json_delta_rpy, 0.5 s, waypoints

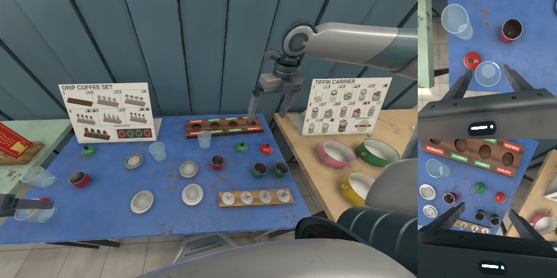R 498 -336 239, 0 0 -100, 0 -100 0, 128. L 399 551 72, 26 0 -97, 0 -100 0, 92. Base. Head -13 49. Camera 129 -17 596, 64 -15 -75, -22 -97 0

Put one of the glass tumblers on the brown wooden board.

{"right": {"position": {"x": -0.3, "y": -0.1, "z": 0.1}, "rotation": {"roll": 0.8, "pitch": 0.2, "yaw": -0.1}}, "left": {"position": {"x": -0.2, "y": -0.4, "z": -3.9}, "rotation": {"roll": -0.3, "pitch": 0.5, "yaw": -0.4}, "grip": 0.47}, "base": {"forward": 0.6, "left": -0.7, "turn_left": 0.0}}
